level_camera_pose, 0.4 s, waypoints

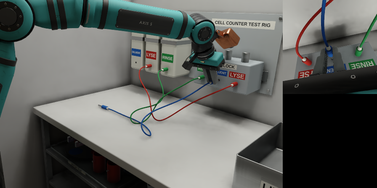R 270 242 978, 38 84 38, -71 0 71, 14. Camera 421, 1 30 95, 100 -3 0
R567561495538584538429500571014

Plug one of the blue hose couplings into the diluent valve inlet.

R571561499540584536429503571000
